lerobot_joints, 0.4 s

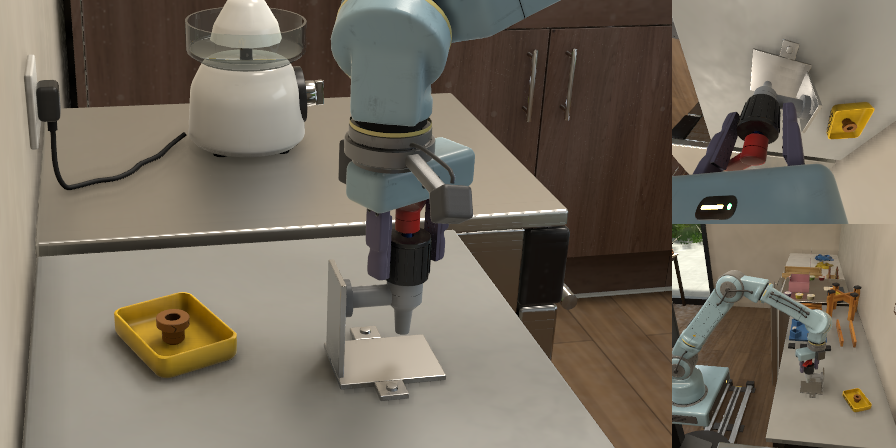R joints -7 31 -10 86 -15 75 37, 607 5 103, 0 0 -100, 89 46 0, 50. Torso joints 417. Camera 820 789 495, -20 -89 -41, -98 20 3
{"j1.pos": -7.3, "j2.pos": 31.1, "j3.pos": -10.4, "j4.pos": 86.2, "j5.pos": -14.6, "j6.pos": 74.5, "j7.pos": 37.1, "grip.pos": 69, "t1.pos": 417.0}

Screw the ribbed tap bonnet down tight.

{"j1.pos": -0.3, "j2.pos": 28.6, "j3.pos": 2.1, "j4.pos": 90.1, "j5.pos": -21.0, "j6.pos": 72.3, "j7.pos": -7.0, "grip.pos": 69, "t1.pos": 417.0}
